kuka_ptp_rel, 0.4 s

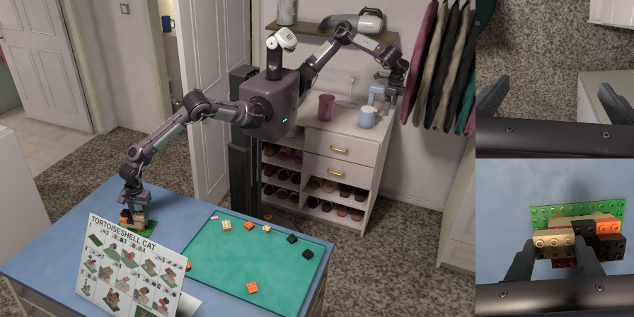R joints 20 124 -135 75 25 46 -28, -158 -706 933, 0 0 -100, -93 -37 0, 46. L joints -30 147 32 89 -78 47 126, 492 324 1137, 0 0 -100, 0 100 0, 110. Torso joints 709. Base. Camera 882 -1459 2036, -48 67 -57, 82 57 -3

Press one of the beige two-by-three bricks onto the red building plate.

R: PTP_REL {A1 1.15, A2 -0.76, A3 -0.84, A4 -0.67, A5 -0.16, A6 -0.24, A7 -0.05}
R: GRIP(36.8)
L: PTP_REL {A1 0.16, A2 0.06, A3 0.16, A4 0.21, A5 -0.10, A6 0.01, A7 0.21}
